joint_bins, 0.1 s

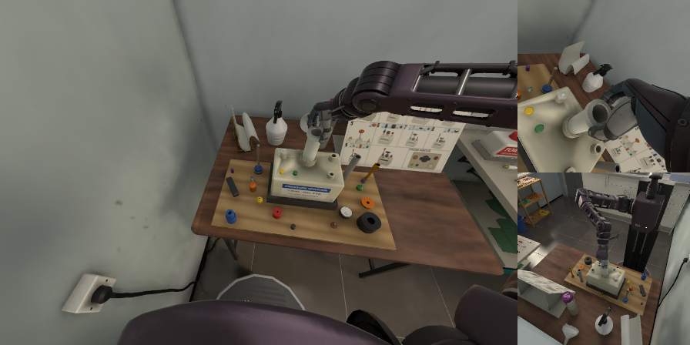R joints 118 44 -118 111 76 -50 53, 526 -105 275, 1 0 -100, 93 36 1, 43, tips 12 10 104, 20 66 105, 5 65 105, -8 36 47, -18 34 43. Torso joints 643. Base. Camera 124 7 606, 59 8 -80, 12 -99 0

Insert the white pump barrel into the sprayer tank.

122 127 124 128 118 132 135 89 128 128 128 128 128 128 128 128 128 128 128 128 128 128 128 128 128 128 128
